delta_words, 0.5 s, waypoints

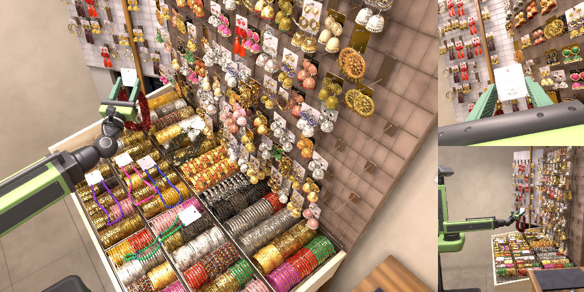R -315 640 929, 15 -27 95, 99 -2 -16, 55. Camera 1760, 0 72 70, 100 0 0

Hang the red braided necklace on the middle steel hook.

R right 1 up 16 near 9 tipaway 4 close 3
